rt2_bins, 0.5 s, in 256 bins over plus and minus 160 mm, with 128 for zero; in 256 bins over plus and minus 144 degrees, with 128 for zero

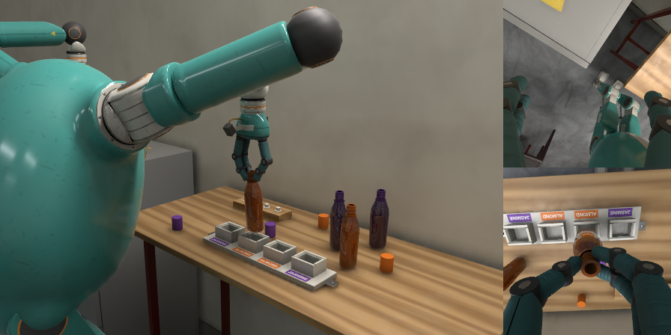R 352 -230 202, 1 0 -100, 0 100 0, 10, tips 0 -13 145, 12 13 147, -12 15 146. L 258 429 297, -1 0 -100, 49 -87 0, 126, tips 0 75 145, 12 -74 147, -12 -74 147. Base. Camera -402 -961 501, 69 67 -26, 70 -72 0

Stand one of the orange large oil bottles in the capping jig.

0 125 129 122 128 128 128 255 128 128 128 128 128 128 128 128 128 128 128 128 128 128 128 0 128 128 128 128 128 128 128 128 128 128 128 128
